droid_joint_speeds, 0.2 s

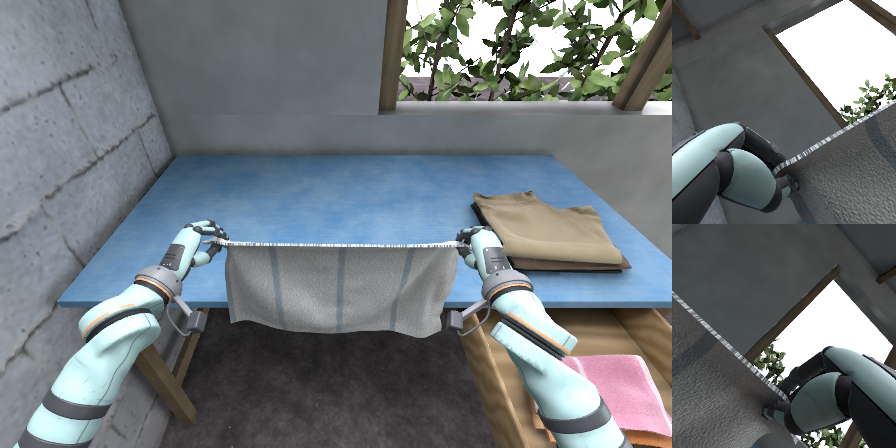R joints 18 24 -9 120 -3 -46 50, 572 -223 995, 81 4 -58, 58 -1 81, 0, tips 16 33 104, 17 45 105, 3 38 105. L joints 18 28 -6 115 25 -30 33, 577 205 995, 76 -36 -54, -58 1 -82, 0, tips 13 -38 102, 18 -43 104, 7 -46 104. Torso joints 241. Base. Head 0 31. Camera 151 0 1378, 78 0 -63, 0 -100 0

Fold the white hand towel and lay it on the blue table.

[0.24, -0.03, -0.02, -0.42, -0.02, 0.16, -0.02, 1.00, 0.000, 0.000, 0.000, 0.000, 0.000, 0.000, 0.000, 0.000, 0.000, 0.26, 0.00, -0.08, -0.42, 0.02, 0.11, -0.05, 1.00, 0.000, 0.000, 0.000, 0.000, 0.000, 0.000, 0.000, 0.000, 0.000, 0.000, 0.000, 0.000, 0.00, 0.00, 0.00]
